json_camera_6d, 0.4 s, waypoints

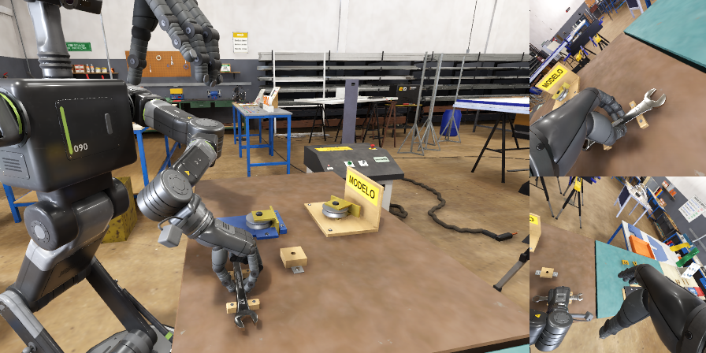R -115 -126 350, 1 95 32, 94 10 -33, 96, tips 15 -12 123, 21 106 124, 4 106 125, -13 107 122, -28 104 102. L -48 207 544, 9 95 31, -98 13 -12, 12, tips 15 -32 124, 24 -60 125, 6 -60 125, -10 -43 56, -22 -41 51. Base. Camera 394, -1 -95 -32
{"right": {"position": [-0.115, -0.126, 0.350], "rotation": [0.341, -0.306, 0.889, 0.940, 0.098, -0.327], "gripper": 0.096, "thumb": [0.015, -0.012, 0.123], "index": [0.021, 0.106, 0.124], "middle": [0.004, 0.106, 0.125], "ring": [-0.013, 0.107, 0.122], "little": [-0.028, 0.104, 0.102]}, "left": {"position": [-0.048, 0.207, 0.544], "rotation": [0.155, 0.297, -0.942, -0.984, 0.134, -0.120], "gripper": 0.012, "thumb": [0.015, -0.032, 0.124], "index": [0.024, -0.060, 0.125], "middle": [0.006, -0.060, 0.125], "ring": [-0.010, -0.043, 0.056], "little": [-0.022, -0.041, 0.051]}, "base": [0.000, 0.000, 0.000]}

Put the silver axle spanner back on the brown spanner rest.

{"right": {"position": [-0.115, -0.126, 0.350], "rotation": [0.341, -0.305, 0.889, 0.940, 0.098, -0.326], "gripper": 0.096, "thumb": [0.015, -0.012, 0.123], "index": [0.021, 0.106, 0.124], "middle": [0.004, 0.106, 0.125], "ring": [-0.013, 0.107, 0.122], "little": [-0.028, 0.104, 0.102]}, "left": {"position": [-0.048, 0.211, 0.545], "rotation": [0.154, 0.294, -0.943, -0.984, 0.137, -0.118], "gripper": 0.016, "thumb": [0.015, -0.030, 0.124], "index": [0.024, -0.062, 0.125], "middle": [0.006, -0.061, 0.125], "ring": [-0.011, -0.043, 0.055], "little": [-0.021, -0.041, 0.052]}, "base": [0.000, 0.000, 0.000]}
